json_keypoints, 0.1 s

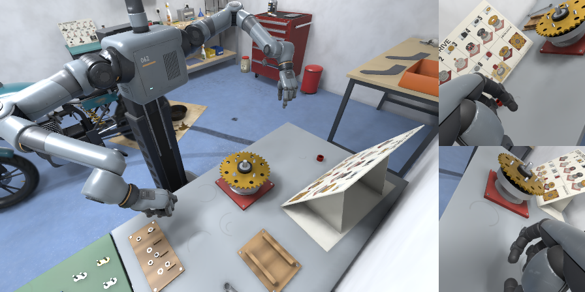R 455 -349 84, 1 -1 -100, 57 82 0, 10, tips 17 28 108, 26 64 109, 6 43 75, -13 40 67. L 517 347 184, 0 -1 -100, -76 65 0, 36, tips 17 -10 124, 27 -82 125, 6 -44 75, -13 -40 67. Base. Camera 851 -486 668, -51 56 -66, 77 63 -6
{"right": {"points": [453.3, -347.9, 204.3, 446.3, -360.8, 84.3, 463.1, -336.4, 84.4], "thumb": [16.9, 27.8, 107.7], "index": [25.5, 64.4, 109.4], "middle": [5.6, 43.5, 74.7], "ring": [-13.1, 40.2, 66.5]}, "left": {"points": [517.0, 348.1, 303.5, 495.5, 365.6, 183.5, 538.0, 329.3, 183.6], "thumb": [16.5, -10.3, 123.8], "index": [26.7, -81.6, 125.2], "middle": [5.6, -43.9, 75.0], "ring": [-13.1, -40.2, 66.9]}, "base": [0.0, 0.0, 0.000]}

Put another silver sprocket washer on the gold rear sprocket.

{"right": {"points": [438.6, -384.6, 178.0, 432.6, -397.5, 57.9, 445.7, -371.1, 58.0], "thumb": [16.8, 27.7, 107.7], "index": [25.9, 64.0, 109.3], "middle": [5.6, 43.5, 74.8], "ring": [-13.1, 40.2, 66.6]}, "left": {"points": [516.8, 347.8, 303.8, 495.5, 365.3, 183.8, 537.7, 329.2, 183.8], "thumb": [16.4, -10.4, 123.8], "index": [26.4, -81.8, 125.2], "middle": [5.6, -43.9, 75.4], "ring": [-13.1, -40.2, 67.1]}, "base": [0.0, 0.0, -0.001]}
